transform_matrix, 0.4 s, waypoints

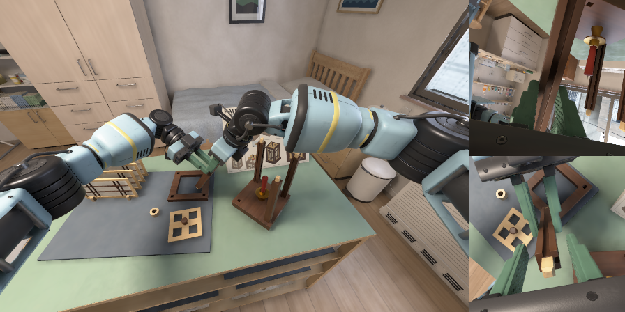R 518 41 260, 24 43 -87, 85 -52 -2, 48. L 538 72 220, -47 -74 -48, 85 -52 -2, 21. Base. Camera 148 -2 607, 75 -2 -66, -2 -100 0
right matrix: 0.468 0.851 0.238 0.518 0.738 -0.524 0.425 0.041 0.487 -0.024 -0.873 0.260; gripper: 0.048
left matrix: 0.234 0.852 -0.468 0.538 0.419 -0.523 -0.742 0.072 -0.877 -0.022 -0.479 0.220; gripper: 0.021
base: 0.000 0.000 0.000

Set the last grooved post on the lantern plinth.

right matrix: 0.467 0.851 0.238 0.518 0.738 -0.524 0.426 0.041 0.487 -0.024 -0.873 0.259; gripper: 0.008
left matrix: 0.234 0.852 -0.468 0.538 0.419 -0.523 -0.743 0.072 -0.878 -0.023 -0.479 0.220; gripper: 0.000
